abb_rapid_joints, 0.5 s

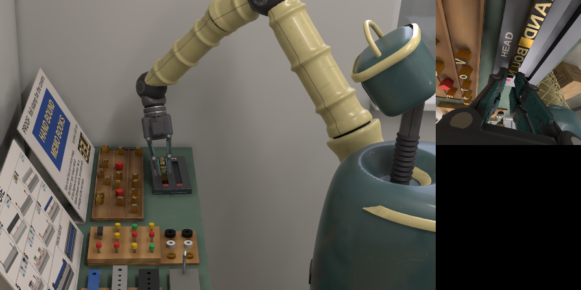R joints 146 15 -19 101 15 -68 40, 636 -412 54, -27 41 -87, -94 -32 14, 16. Torso joints 442. Base. Camera 214 1326 997, 14 -89 -43, -98 -18 5
MoveAbsJ [146.5,15.2,-19.1,101.3,14.8,-68.0,40.4], vmax, fine, tool0;
g_MoveTo 16.0;
Set_torso [442.4];
Set_base [0.0,0.0,0.0];

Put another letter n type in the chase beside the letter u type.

MoveAbsJ [149.6,19.0,-18.9,104.7,16.0,-61.4,35.8], vmax, fine, tool0;
g_MoveTo 0.2;
Set_base [0.1,0.0,0.0];
